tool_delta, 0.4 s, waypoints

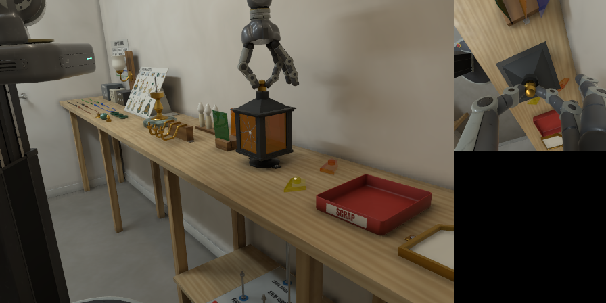R 99 118 1105, 0 100 0, 99 0 13, 16, tips 0 -21 176, 30 95 176, 0 18 177, -30 94 176. Base. Camera 382, -2 29 96, 100 6 0

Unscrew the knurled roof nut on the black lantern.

R502500500500500396486t500522491i500500500m500469485r500500500 B500500500
